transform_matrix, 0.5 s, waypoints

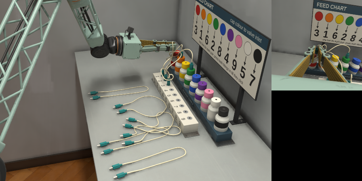R 720 -751 1014, 2 -99 -13, -100 -2 0, 12. Base. Camera -559 -277 1630, 82 -19 -54, -24 -97 -1
matrix: 0.001 -1.000 0.017 0.720 -0.129 -0.017 -0.991 -0.751 0.992 -0.001 -0.129 1.014; gripper: 0.012
base: 0.000 0.000 0.000

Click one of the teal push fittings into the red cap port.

matrix: 0.005 -1.000 -0.001 0.733 -0.140 0.001 -0.990 -0.770 0.990 0.006 -0.140 1.019; gripper: 0.000
